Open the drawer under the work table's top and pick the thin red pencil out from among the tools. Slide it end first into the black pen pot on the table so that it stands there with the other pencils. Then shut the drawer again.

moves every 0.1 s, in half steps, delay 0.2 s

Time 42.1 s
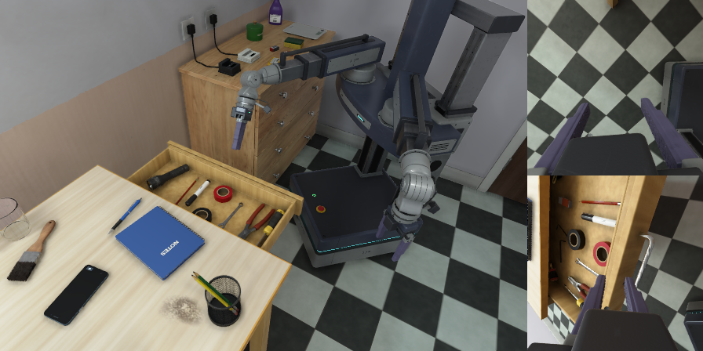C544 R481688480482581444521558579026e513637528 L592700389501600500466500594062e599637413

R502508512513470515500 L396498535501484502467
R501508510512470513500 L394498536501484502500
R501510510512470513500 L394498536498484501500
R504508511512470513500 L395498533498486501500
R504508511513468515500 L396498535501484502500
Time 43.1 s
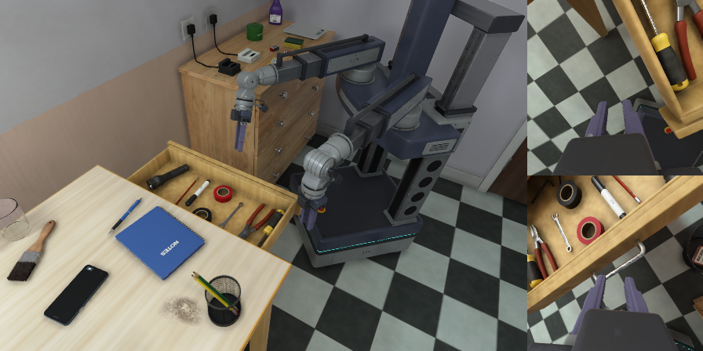C544 R482693486488590457457534584026e511637526 L534700407500600500440501580020e551637426

R502506512512468513500 L398498534500486500500
R502506512513470515500 L397498532501484502500
R501504510513470515500 L395498533501484502500
R502504512513470515500 L398498534501486502500
R502504512515468514500 L396498535500486500500
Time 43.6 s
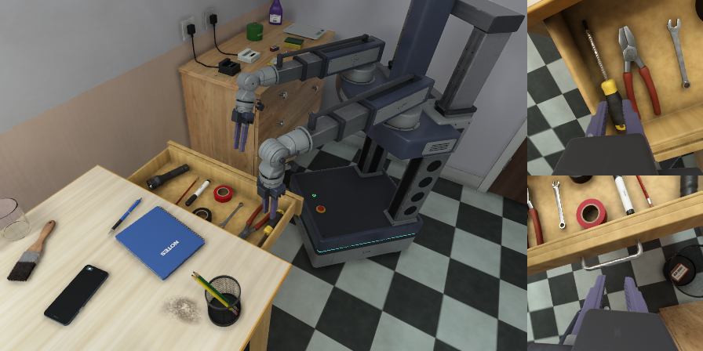C544 R483695488488593465431518570026e511637524 L506700416500600500429501570020e526637431

R502504512512470513500 L394498536500484500500
R501502510512474511500 L394498536501484502500
R502500508509480510500 L396498535501484502500
R501498504504486507500 L395498533501484502500
L395498533500484500500
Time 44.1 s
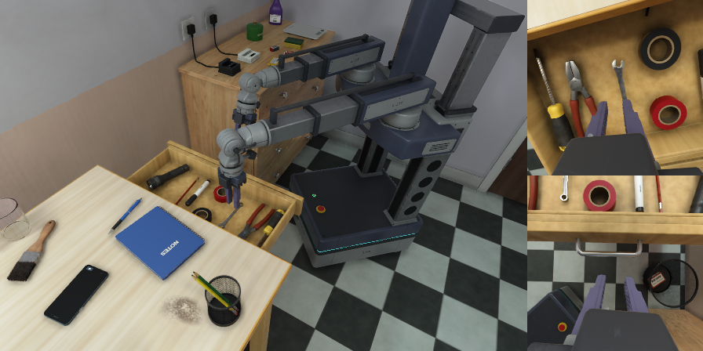C544 R483696491485595472414502551026e513637523 L477700426500600500419501559020e499637438

L396498535500484500500
L398498534501486502500
R501498502 L401496533501486502500
L403496533500486500500
L407498531500486500500
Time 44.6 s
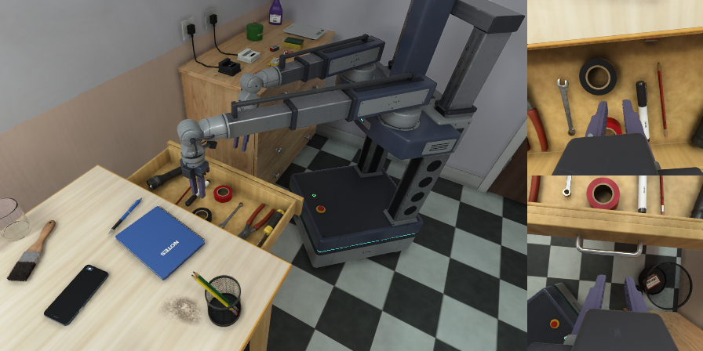C544 R483696491485595472413500549026e513637523 L448700435500600500412500547020e472637444

L428498523501490502500
L454496514501492502500
L480496509
hold
hold
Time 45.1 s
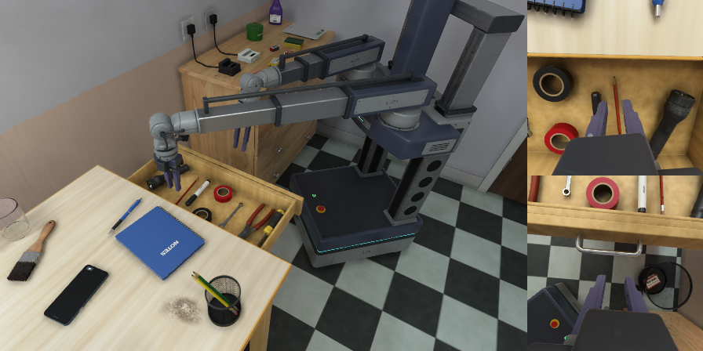C544 R483696491485595472413501549026e513637523 L432700441500600500408500538020e455637448

hold
hold
R502498499
R503498497
hold
hold
